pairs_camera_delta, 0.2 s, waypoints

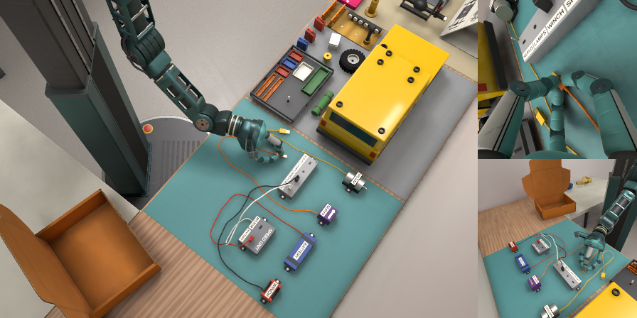R 118 -19 1352, 71 46 53, -64 12 76, 7, tips 0 -6 152, 13 7 153, -13 8 152. Base. Camera 2056, 0 -39 -92

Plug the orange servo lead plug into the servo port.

position x=+0 y=+1 z=+1 rotation rx=+0.0 ry=-0.1 rz=+0.1 grip=-7 thumb thumb_x=+0 thumb_y=+3 thumb_z=-3 index index_x=-11 index_y=-6 index_z=-6 middle middle_x=+10 middle_y=-6 middle_z=-5 | base forward=+0 left=+0 turn_left=+0.0
